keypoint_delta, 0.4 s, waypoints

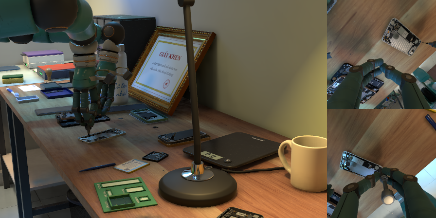R -208 322 1166, 1 100 0, -34 0 -94, 4, tips 0 -11 145, 12 9 146, -12 12 145. L -202 335 1324, -20 95 -24, -33 -29 -90, 0, tips 0 4 144, 12 -4 146, -12 -5 146. Base. Camera 391, -1 25 97, 100 2 0

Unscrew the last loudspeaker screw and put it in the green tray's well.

R499497498506500489492500511t500513494i500495498m500484493 L500500500t500498499i500501499m500501500 B500500500
